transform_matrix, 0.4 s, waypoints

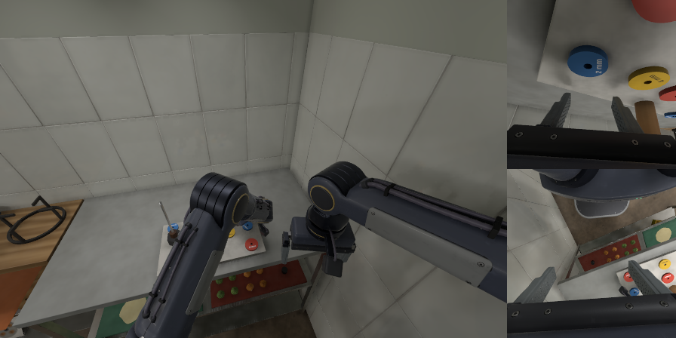R 295 -107 1121, 0 0 -100, 0 100 0, 110. L 607 116 870, 48 48 -73, -71 71 0, 62. Base. Camera 59 6 1560, 78 6 -62, 8 -100 0
right matrix: -1.000 0.000 -0.002 0.295 0.000 1.000 0.000 -0.107 0.002 0.000 -1.000 1.121; gripper: 0.110
left matrix: -0.520 -0.706 0.481 0.607 -0.514 0.708 0.484 0.116 -0.682 0.004 -0.731 0.870; gripper: 0.062
base: 0.000 0.000 0.000

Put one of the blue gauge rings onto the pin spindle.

right matrix: -1.000 0.001 -0.001 0.295 0.001 1.000 -0.002 -0.108 0.001 -0.002 -1.000 1.121
left matrix: -0.520 -0.706 0.481 0.588 -0.514 0.708 0.484 0.092 -0.682 0.005 -0.731 0.878
